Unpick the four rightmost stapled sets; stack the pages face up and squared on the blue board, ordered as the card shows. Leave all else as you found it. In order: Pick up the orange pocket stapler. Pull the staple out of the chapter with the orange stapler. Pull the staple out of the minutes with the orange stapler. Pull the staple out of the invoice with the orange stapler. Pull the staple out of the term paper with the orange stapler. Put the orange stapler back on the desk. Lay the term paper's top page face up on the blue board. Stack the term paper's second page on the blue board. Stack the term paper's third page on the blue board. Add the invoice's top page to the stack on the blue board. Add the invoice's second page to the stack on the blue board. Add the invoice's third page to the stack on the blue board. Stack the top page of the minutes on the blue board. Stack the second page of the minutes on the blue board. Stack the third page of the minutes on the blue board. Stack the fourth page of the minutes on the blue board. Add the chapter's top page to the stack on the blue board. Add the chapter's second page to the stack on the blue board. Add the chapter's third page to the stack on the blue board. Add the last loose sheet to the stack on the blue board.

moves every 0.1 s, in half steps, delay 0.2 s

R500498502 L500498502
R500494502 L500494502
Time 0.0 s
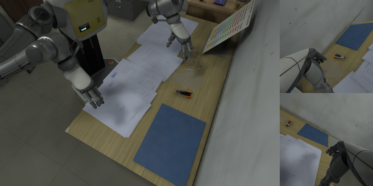C559 R446647335500600500570500429103t509490633i525612635m507613635r489613631e347624336 L543649400500600500430500572104t509510633i525388635m507387635r489387631e550637496

R498482502e504486500 L500482502e500486498
R498466502e502472500 L498468502e500472498
R498452502e506462498 L498454504e500460498
R500448504e506460498 L498450504e500458496
R500456502e506462498 L500456502e500462496
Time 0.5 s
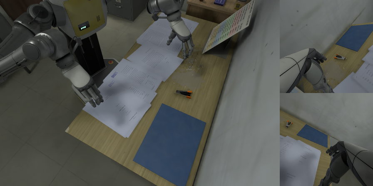C559 R445643334500600500570500429103t509490633i525612635m507613635r489613631e347621336 L543645400500600500430500572104t509510633i525388635m507387635r489387631e550634495

R500464502e504468500 L500464502e500466498
R500470502e504472500 L500468502e498470500
R500462504e504466500 L498462502e498464498
R498452504e502456500 L498452502e500456498
R498456502e502460500 L500456502e500460498
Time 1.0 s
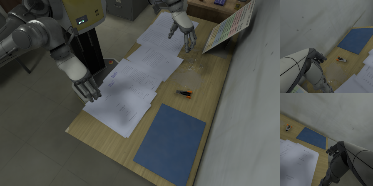C559 R446633335500600500570500429103t509490633i525612635m507613635r489613631e347611336 L543634400500600500430500571104t509510633i525388635m507387635r489387631e550624495

R498462502e504466500 L500462502e500464498
R500466502e504470498 L500468502e498470498
R500464502e504466500 L500464502e498466500
R500468502e502466500 L498468502e498466500
R498482502 L498482504
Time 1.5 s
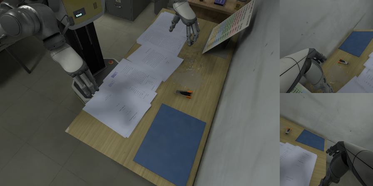C559 R446622335500600500570500429103t509490633i525612635m507613635r489613631e347601336 L543624400500600500430500571104t509510633i525388635m507387635r489387631e550614495

R498494502
hold
hold
hold
hold
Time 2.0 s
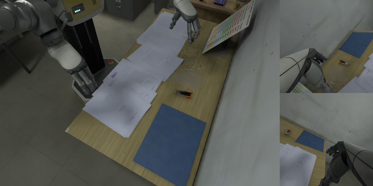C559 R446619334500600500570500429103t509490633i525612635m507613635r489613631e347596336 L543621400500600500430500571104t509510633i525388635m507387635r489387631e550609496

B504500507
B514500523
B526500541
B535501553
B538502557
B534501553
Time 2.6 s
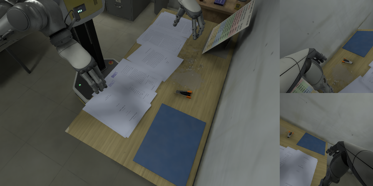C559 R457619334501600500574500433103t509490633i525612635m507613635r489613631e360596329 L551620406501600500426500567104t509510633i525388635m507387635r489387631e553609501

B525500540
B513500521
hold
hold
hold
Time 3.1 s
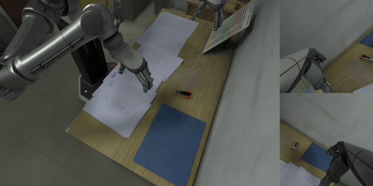C559 R493619335499600500584501445103t509490633i525612635m507613635r489613631e396596315 L574622421500600500416500555104t509510633i525388635m507387635r489387631e559609516

hold
hold
hold
hold
hold
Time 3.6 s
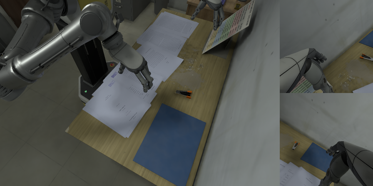C559 R493619335500600500584500446103t509490633i525612635m507613635r489613631e396596315 L574621421500600500416500555104t509510633i525388635m507387635r489387631e559609515

hold
Lr499517501
Lr499546491
Li501500500r500565460
Lr501546444
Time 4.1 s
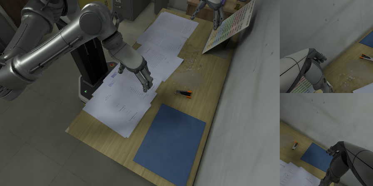C559 R493619335500600500584500445103t509490633i525612635m507613635r489613631e396596315 L574621421500600500416500555104t509510633i525388635m507387635r488392632e559609515

Lr502518455
hold
Lr500500494
Lr500500498
Rt501508502i500505498m500502500
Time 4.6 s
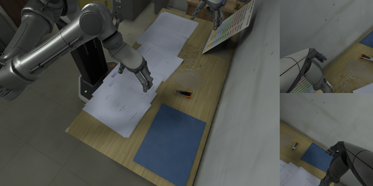C559 R493619335500600500584500445103t509490633i525612635m507613635r489613631e396596315 L574621421500600500416500555104t509510633i526388635m507387635r489457573e559609515

Rt505535505i501516493m500511498r499506498
Rt512572497i503530482m499533490r498513496
Rt518594473i503534474m498544480r495531485
Rt515575466m498531484r494529484
Ri501512488m499514489r495524482
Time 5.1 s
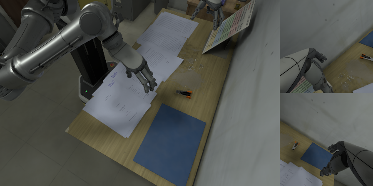C559 R493619335500600500584500445077t517544636i527635623m506638629r487624628e396596315 L574621421500600500416500555104t509510633i526388635m507387635r489457571e559609515

Ri501505494m500508492r498509492
Rt501503497i498500500m500501499r499502498
Rt499492499i492472520m499464520r500482513
Rt496475496i490434528m500408514r503433519
Rt494454486i494417518m502397474r507401487
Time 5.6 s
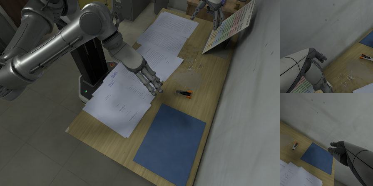C559 R493619335500600500584500445036t530601605i526647613m505661615r481651611e396596315 L574621421500600500416500555104t509510633i526388635m507387635r489457571e559609515

Rt495458484i499437503m503433450r507420449
Rt498477484i501468497m502477462r505464449
Rt499491493i500489498
Rt499495497i500495499m500498493r500499493
Rm500499497r500500495
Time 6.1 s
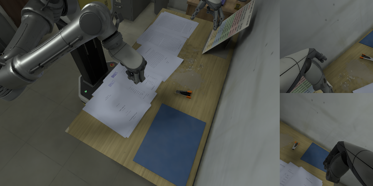C559 R493619335500600500584500445000t523552589i518558636m506548586r489543577e396596315 L574621421500600500416500555104t509510633i526388635m507387635r489457571e559609515

Ri501495499m500500496 L500500498498500500500
Rt500499500 L503500486494500500500
L509502470490498500500e499506484
L514504449484498499500e501500478
L519506429476498497500e501502472
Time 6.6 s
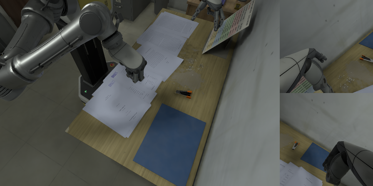C559 R493619335500600500584500445000t523548587i519552634m506547580r489543571e396596315 L574621418500600498416501554104t509510633i526388635m507387635r489457571e559610515

L523508411470498497500e499512464
L524506397464500495500e496514458
L524508385462502491500e496512452
L519510375458506490500e494516448
L513510369455510488500e492516442
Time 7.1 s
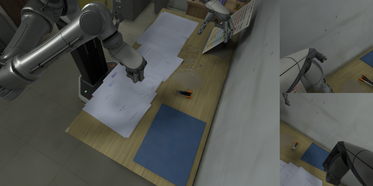C559 R493619335500600500584500445000t523548587i519552634m506547580r489543571e396596315 L580623395502597475416515552104t509510633i526388635m506387635r489457571e559611506

L501510366455516486500e490514438
L483514367459524484500e485518435
L463518371463534481500e483518431
L445528380469540481500e479516431
L428538393477548481500e477512431
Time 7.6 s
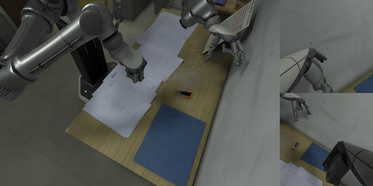C559 R493619335500600500584500445000t523548587i519552634m506547580r489543571e396596315 L581626359505582443427542554104t509510633i526388635m506387635r489457571e557612491

L418550411485554481500e475510435
L417562435497558478500e476506441
R500498504 L426574461509558476500e478498443
L441580484519556475500e478490447
L462584509527552475500e482484449
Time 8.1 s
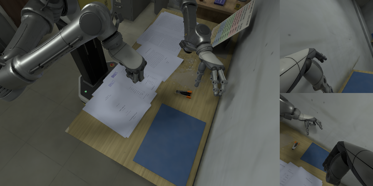C559 R492619335500600500584500445000t523548587i519552634m506547580r489543571e396596315 L562639334491576436466558574104t509510633i526388635m506387635r489457571e552613474

L485586531537546477500e480480459
L504576546541540476500e482480459
L520568557545532478500e482476461
L528556563543524480500e487480464
L534542563541518482500e485484471
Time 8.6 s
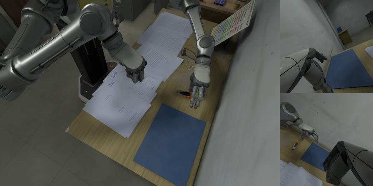C559 R493619335500600500584500445000t523548587i519552634m506547580r489543571e396596315 L556661340488593465511537592104t509510633i526388635m506387635r489457571e548608464

L534528557537514485500e483488471
L530518549530510489500e485492475
L519510537522506491500e489496478
L511504524514502495500
L504500512506500498500
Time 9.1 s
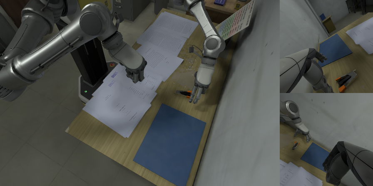C559 R493619335500600500584500445000t523548587i519552634m506547580r489543571e396596315 L565671354498600496527505596104t509510633i526388635m506387635r489457571e546603459

L500498506
hold
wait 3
L498496506
L496494508
hold
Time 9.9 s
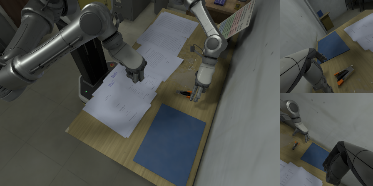C559 R493619335500600500584500445000t523548587i519552634m506547580r489543571e396596315 L566672356500600500527500596104t509510633i526388635m506387635r489457571e545602458

hold
hold
R502514510504514502500 Lt501496501i500503501m500502500
R507528520508530502500 Lt501492501i500507501m500506500
R511534526510536504500 Lt502490500i500509500m500509500
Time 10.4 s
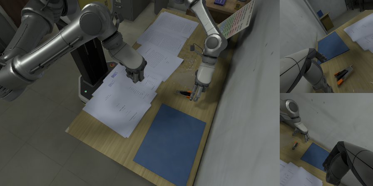C559 R493619335500600500584500445000t523548587i519552634m506547580r489543571e396596315 L566671357500600500527500596104t509510633i526388635m506387635r489457571e546602459

R511534526510536504500 Lt502490500i500510499m500510500
R509534524512536504500 Lt502490500i500509499m500510500
R507532522512536504500e542512504 Lt502490500i500509500m500511500
R507530522510536504500e534498501 Lt502490500i500510500m500511500
R509530522510536504500e532490501 Lt502490500i500511500m500511500
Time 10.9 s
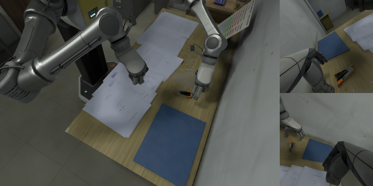C559 R495628341499599510564509423000t523548587i519552634m506547580r489543571e405600315 L566671357500600500527500596078t511496634i526402635m506400635r489457571e546602459

R509530522510536504500e534490503 Lt501496500i500505500m500505500
R507530522510534504500e534492505 Lt500497500i500504500m500505500
R507532522510534504500e530494503 Lm500502500
R507530522512536504500e532494505 Lt500489499i499507500m500506499r500499498
R507532522512536504500e530494503 Lt500499500i500501500m500501500r500499500
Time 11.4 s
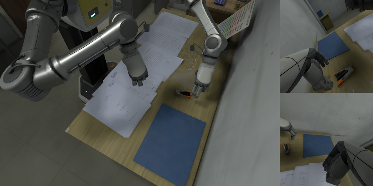C559 R497637346501598520536519408000t523548587i519552634m506547580r489543571e414598316 L566671357500600500527500596054t513484634i526414635m506414635r489457571e546602459

R507532522510536504500e532496507 Lr500500501
R507528522510536504500e532498507
R507530522510536504500e530494505
R507536522512536504500e526500505 L498502504
R507530522512536502500e526496507 Le494504490
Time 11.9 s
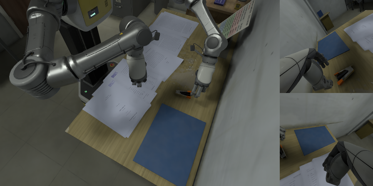C559 R500645351507595529504529404000t523548587i519552634m506547580r489543571e421596317 L566671357500600500527500596049t513482634i526416635m506416635r489456571e546601459

R507532524512536504500e526500507 Le494504492
R507534524510534504500e526516507
R507534524510536504500
R505534524510534504500
R505520514506520502500
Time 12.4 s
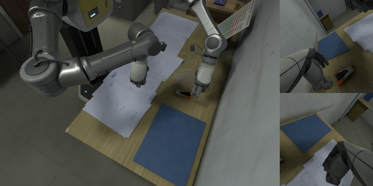C559 R502655357515592536472538412000t523548587i519552634m506547580r489543571e428597319 L566671357500600500527500596050t513482634i526416635m506416635r489456572e546601459

R500506508502506500500
hold
hold
R500498502500500500500
hold
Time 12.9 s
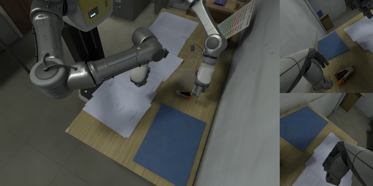C559 R503660360519591537458542419000t523548587i519552634m506547580r489543571e430601320 L566671357500600500527500596050t513482634i526416635m506416635r489456572e546601459

L490510508
L475530517
L465544521
L463548523
L471542519
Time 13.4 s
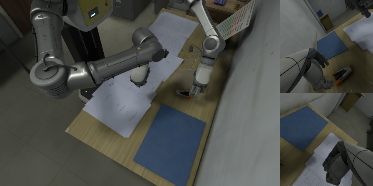C559 R503660360519591537458542420000t523548587i519552634m506547580r489543571e430601320 L564674358500600500527500596050t513482634i526416635m506416635r489456572e547601460

L484534513
L496526504
L498522502
L498520502
L498514504
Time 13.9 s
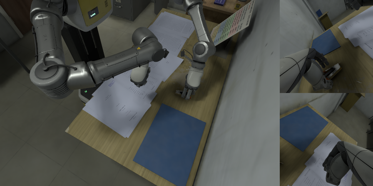C559 R503660360519591537458542419000t523548587i519552634m506547580r489543571e430601320 L559685361500600500527500596050t513482634i526416635m506416635r489456572e548606463

L498508504
L500506502
L498506502
Lm501499500
hold
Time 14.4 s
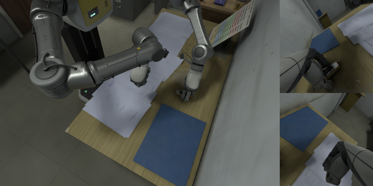C559 R503659360519591537458542419000t523548587i519552634m506547580r489543571e430601320 L558689361500600500527500596050t513483634i526416635m506417635r489456572e547609463

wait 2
L500502504m500499501
L500498504t500498500i500501500m500501500
Lt501495500i500504500m500504500
L498498504
Lt501495500i500505500m500504500
Li500504500m500504500
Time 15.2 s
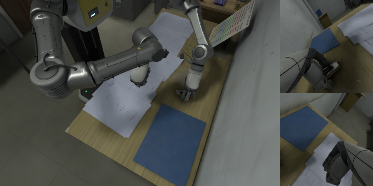C559 R503660360519591537458542420000t523548587i519552634m506547580r489543571e430601320 L559689361500600500527500596046t513481634i526419635m507419635r489456572e547608463

Lt501496500i500504500m500504500
Lt501496500i500504500m500504500
Lt501496500i500504500m500504500
Lt501496500i500504500m500504500
Lt501496500i500504500m500504500
